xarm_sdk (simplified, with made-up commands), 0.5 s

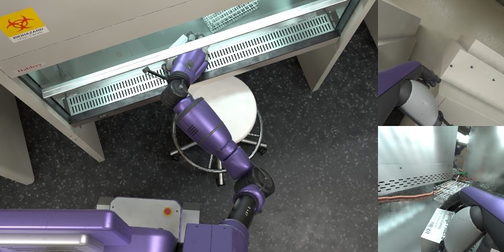R 931 -164 48, 47 31 -82, 75 -63 19, 149, tips 27 -6 218, 37 170 219, 7 170 219, -22 171 213, -49 171 185. L 473 296 1155, 63 -66 -42, -72 -70 2, 168, tips 26 19 216, 37 -182 218, 7 -183 219, -22 -184 213, -49 -181 180. Camera 93 -357 1933, 26 6 -96, 7 -100 -5
right.set_servo_cartesian([931.4, -164.5, 47.6, 166.7, -32.2, 57.3])
right.set_gripper_position(754)
right.move_thumb(26.7, -5.7, 217.5)
right.move_index(36.7, 169.6, 219.0)
right.move_middle(7.1, 169.6, 219.2)
right.move_ring(-21.8, 171.1, 212.8)
right.move_little(-48.6, 171.1, 185.1)
left.set_servo_cartesian([472.7, 296.4, 1155.3, 176.8, -65.1, -42.9])
left.set_gripper_position(850)
left.move_thumb(26.3, 18.5, 216.2)
left.move_index(36.8, -182.4, 218.3)
left.move_middle(7.0, -183.0, 219.2)
left.move_ring(-21.9, -183.9, 212.8)
left.move_little(-49.1, -180.8, 180.0)

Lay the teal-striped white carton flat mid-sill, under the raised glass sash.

right.set_servo_cartesian([931.1, -164.6, 47.3, 166.7, -32.2, 57.3])
right.set_gripper_position(686)
right.move_thumb(25.8, 1.0, 217.6)
right.move_index(36.7, 160.5, 219.0)
right.move_middle(7.1, 163.5, 219.2)
right.move_ring(-21.7, 164.7, 212.7)
right.move_little(-48.6, 169.1, 186.1)
left.set_servo_cartesian([472.7, 296.2, 1155.3, 176.8, -65.1, -42.9])
